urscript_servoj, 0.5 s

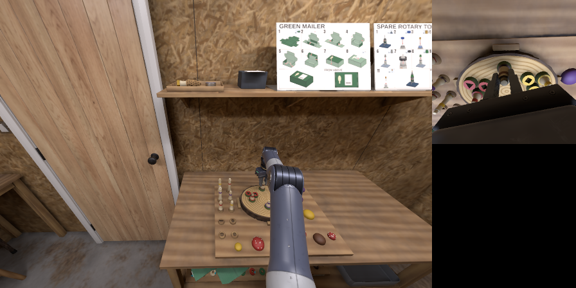R joints 14 68 33 0 79 -29, 692 -151 104, -1 0 -100, 26 -96 0, 22. Torso joints 508. Base. Camera 33 151 760, 87 -1 -49, -1 -100 0
servoj([0.2356, 1.1931, 0.5820, 0.0006, 1.3710, -0.5030])
rq_move(204)
set_torso([0.508])
set_base([0.000, 0.000, 0.0000])

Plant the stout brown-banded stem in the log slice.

servoj([0.2357, 1.2011, 0.5848, 0.0005, 1.3616, -0.5033])
rq_move(178)
